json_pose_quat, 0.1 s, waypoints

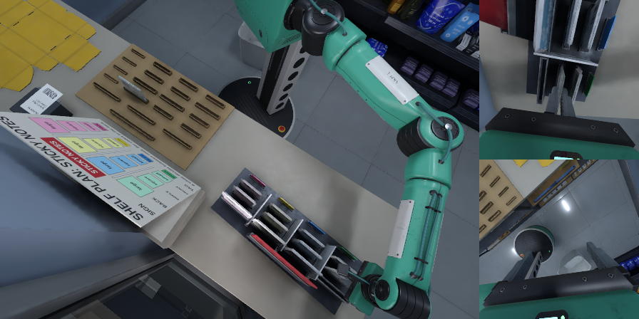R 377 -439 340, 0 0 -100, 0 -100 0, 110. L 341 883 95, 0 0 -100, -94 -34 0, 7. Base. Camera 591 595 795, -23 -24 -94, -86 51 8
{"right": {"position": [0.377, -0.439, 0.340], "rotation": [0.002, -1.000, -0.001, 0.001], "gripper": 0.110}, "left": {"position": [0.341, 0.883, 0.095], "rotation": [0.001, -0.818, 0.575, -0.001], "gripper": 0.007}, "base": [0.000, 0.000, 0.000]}

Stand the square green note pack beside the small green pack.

{"right": {"rotation": [0.000, -1.000, 0.000, 0.000]}, "left": {"position": [0.341, 0.883, 0.094], "rotation": [0.002, -0.816, 0.579, -0.001], "gripper": 0.021}}
